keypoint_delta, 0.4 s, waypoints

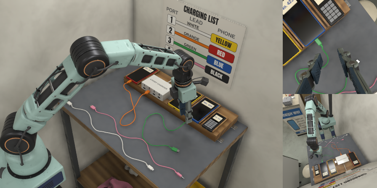R 196 873 906, 17 98 7, 36 1 -93, 40. Base. Camera 1843, 1 65 76, 100 -2 0

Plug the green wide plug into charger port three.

R472515458529500484477500476
